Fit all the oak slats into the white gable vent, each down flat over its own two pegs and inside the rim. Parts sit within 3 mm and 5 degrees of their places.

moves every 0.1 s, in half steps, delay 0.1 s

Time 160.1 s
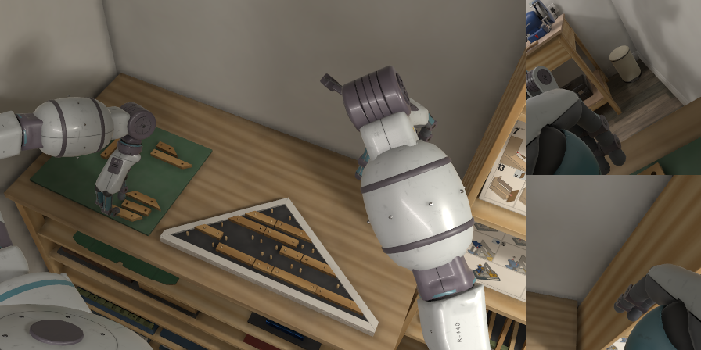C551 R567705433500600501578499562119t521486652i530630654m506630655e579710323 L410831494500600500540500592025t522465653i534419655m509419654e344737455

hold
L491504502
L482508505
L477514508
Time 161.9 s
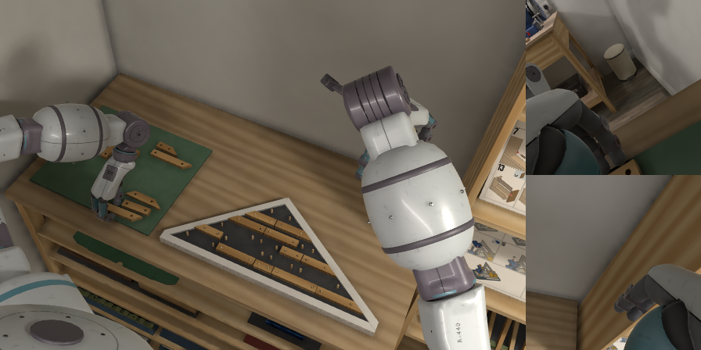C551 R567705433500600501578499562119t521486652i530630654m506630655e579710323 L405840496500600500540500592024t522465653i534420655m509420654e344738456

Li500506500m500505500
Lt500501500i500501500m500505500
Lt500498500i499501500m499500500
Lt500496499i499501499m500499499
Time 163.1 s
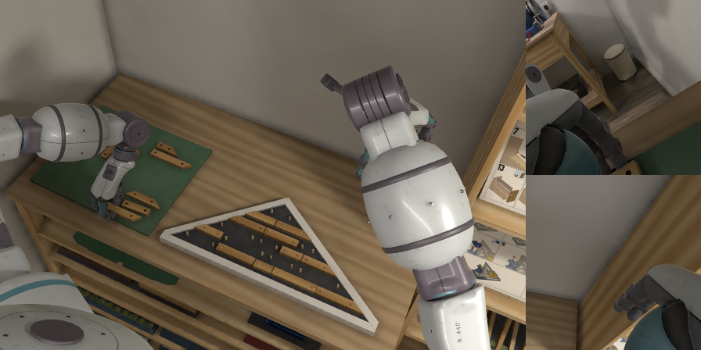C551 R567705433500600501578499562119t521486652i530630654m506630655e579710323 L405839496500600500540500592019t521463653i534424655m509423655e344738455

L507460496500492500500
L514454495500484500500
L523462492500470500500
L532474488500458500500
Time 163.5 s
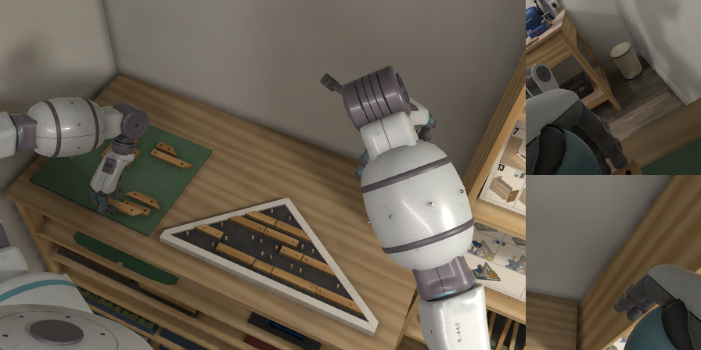C551 R567705433500600501578499562119t521486652i530630654m506630655e579710323 L408829495500600501532499595019t521463653i534424655m509423655e341736454

L542484484500448500500
L546488484500442500500
L546494482500438500500
L549494480501436498500
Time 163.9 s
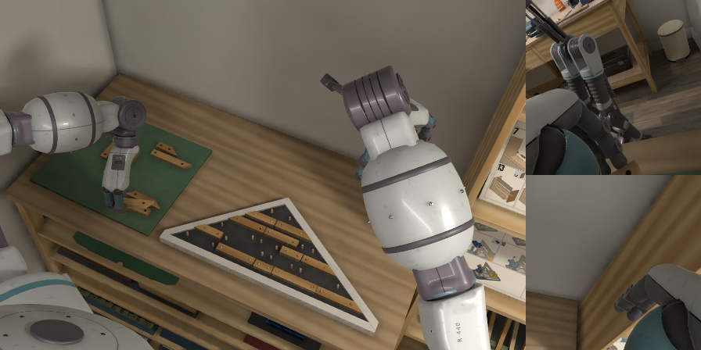C551 R567705433500600501578499562119t521486652i530630654m506630655e579710323 L415826492499600501499499600019t521463653i534424655m509423655e340735453

L549496480501436496500
L546498482501436496500
L547500480499438498500
L547500480499438498500
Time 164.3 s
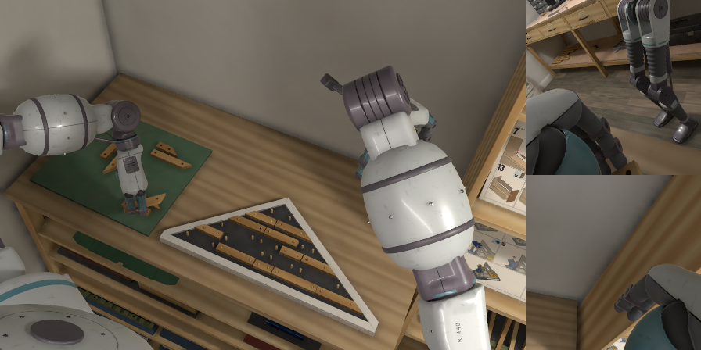C551 R567705433500600501578499562119t521486652i530630654m506630655e579710323 L427825488499600501449499586019t521463653i534425655m509423655e335733449

L548500482501436498500
Re498500499 L548500482502436499500e468496475
L549500480503438497500
L551500479501434496500
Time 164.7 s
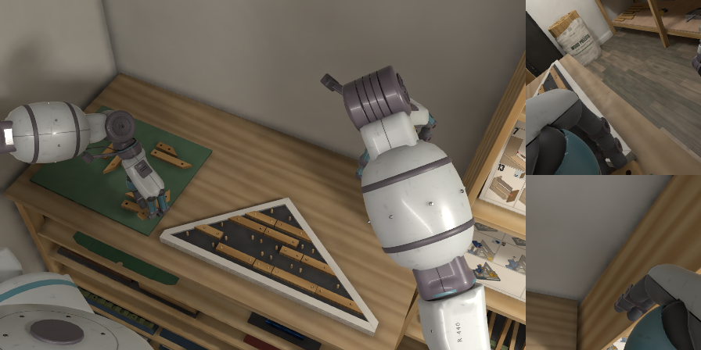C551 R567705433500600501578499562119t521486652i530630654m506630655e578710323 L435825484498600500420498560019t521463653i534425655m509423655e331732446

L548504478501434498500
L548502482502438499500
L546502484503444497500
L540502484503448497500
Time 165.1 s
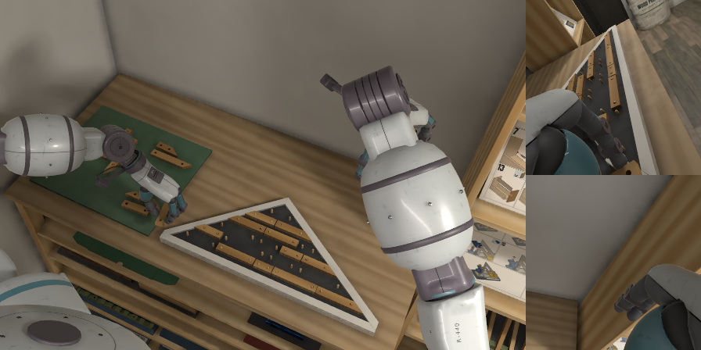C551 R567705433500600501578499562119t521486652i530630654m506630655e578710323 L447825480498600499401498512019t521463653i534425655m509423655e327731443

L536502483502452499500
L535502485502454499500
L535504485502454499500
L537502485502454499500
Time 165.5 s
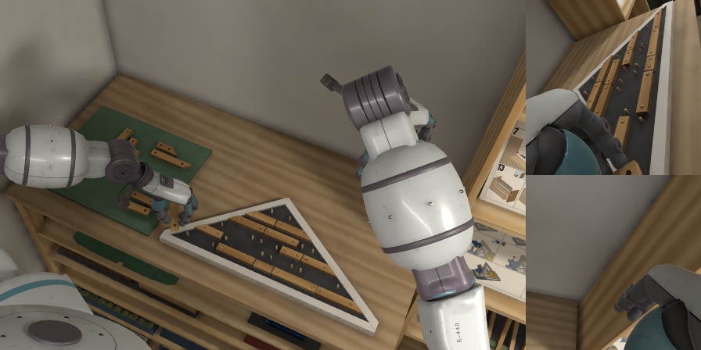C551 R567705433500600501578499562119t521486652i530630654m506630655e578710323 L453826477499600499402498481019t521463653i534425655m509423655e327730443

L537504485502456499500
L539504486502454499500
L542504484502448499500
L544502483502444501500
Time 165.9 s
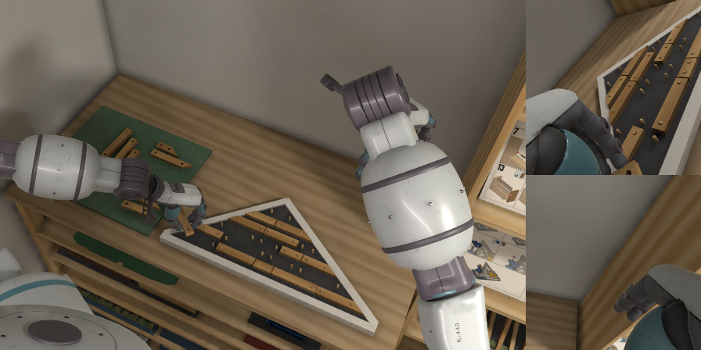C551 R567705433500600501578499562119t521486652i530630654m506630655e578710323 L462826474500600499417499445019t521463653i534425655m509423655e334733448

L542502482502446501500
L539502486502450501500
L532502488502458501500
L525502490502468501500e554512529
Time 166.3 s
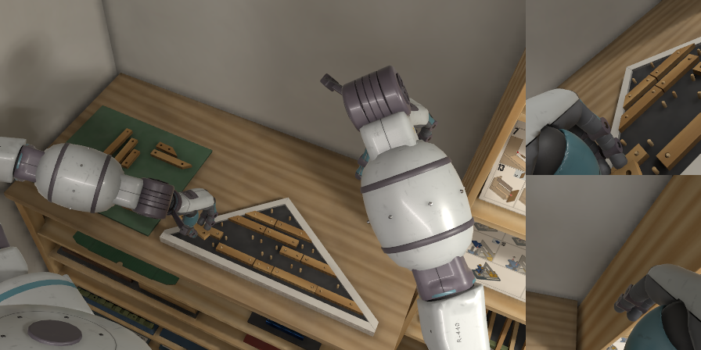C551 R567705433500600501578499562119t521486652i530630654m506630655e578710323 L471827471501600499443500418019t521463653i534425655m509423655e346738456

L517502492502480501500
L512500495501488502500
L505500497501494502500
L502500499
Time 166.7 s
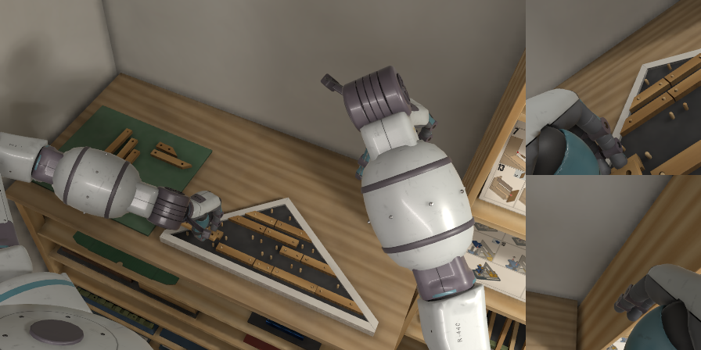C551 R567705433500600501578499562119t521486652i530630654m506630655e578710323 L474827470500600500455500411019t521463653i534425655m509423655e351739459

L500500500500498500500
hold
hold
L499510496501498502500
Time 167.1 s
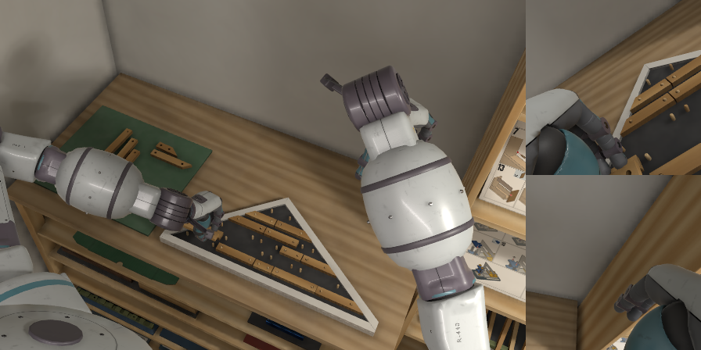C551 R567705433500600501578499562119t521486652i530630654m506630655e578710323 L475827469500600500457500410019t521463653i534425655m509423655e352739460

L498520493503494505500
L498526493
L499526498501498502500
L500520500
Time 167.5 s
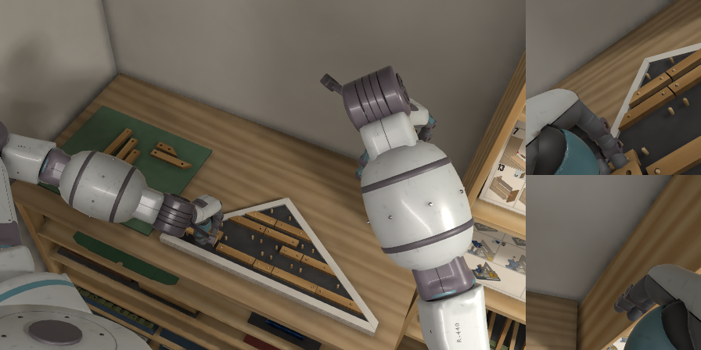C551 R567705433500600501578499562119t521486652i530630654m506630655e578710323 L474831468498600501459500409019t521463653i534425655m509423655e355741461

L500514500
L500512500t502496500i500502500m500503499
L500512500
L500508500
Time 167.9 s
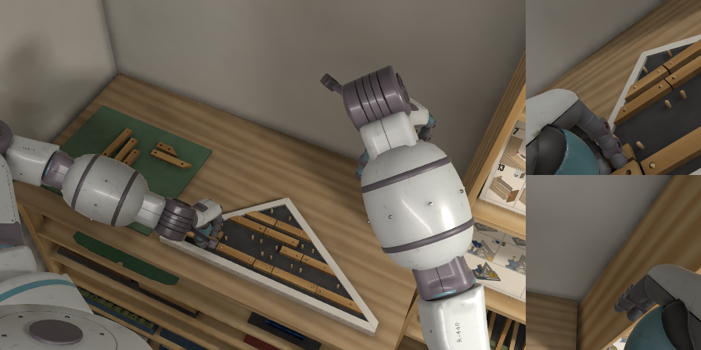C551 R567705433500600501578499562119t521486652i530630654m506630655e578710323 L474834468498600501459500409019t522463653i534424655m509424655e356742461

L500504500
hold
hold
Lt500498500i500501500m500501500
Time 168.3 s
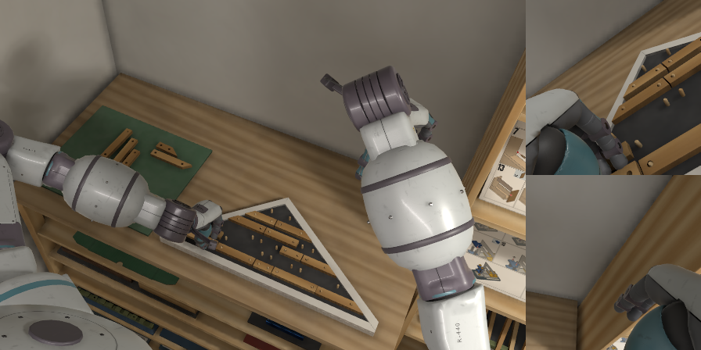C551 R567705433500600501578499562119t521486652i530630654m506630655e578710323 L474835468498600501459500409018t522464654i534425655m509424654e356742461

Lt500501500i500501500m500501500
L500500500i500499500m500499500
L500496500
L500488500t500501500i500498500m500498500
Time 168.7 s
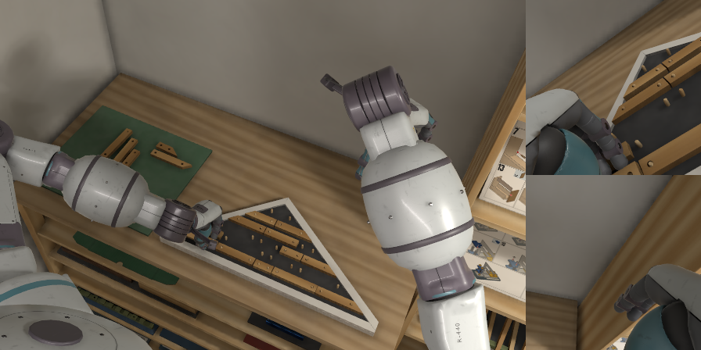C551 R567705433500600501578499562119t521486652i530630654m506630655e578711323 L474835468498600501459500409020t522465654i534425655m510424655e356742461

L500480500t500502500i500498500m500498500
L500478500i500494500m500496500
L498478501t500500499i500495500
L489476511500494500500
